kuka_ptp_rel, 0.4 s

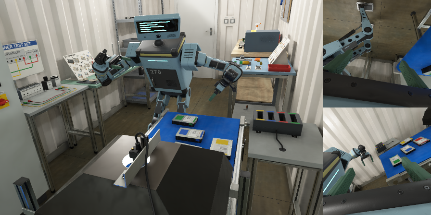R joints 70 44 -14 121 -60 65 -15, 430 -130 348, 2 99 -12, 96 -5 -28, 110. L joints -30 51 62 124 -72 100 90, 210 446 81, -4 -57 -82, 100 -7 0, 110. Torso joints 376. Base. Camera 1738 776 667, -83 -40 -39, -42 91 -6

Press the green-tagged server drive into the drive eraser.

R: PTP_REL {A1 -0.06, A2 0.04, A3 0.08, A4 0.03, A5 0.06, A6 0.01, A7 -0.03}
L: PTP_REL {A1 -0.01, A2 -0.04, A3 0.04, A4 0.09, A5 0.00, A6 0.01, A7 0.05}
SET_base({forward 5.5, left -13.7, turn_left 0.17})
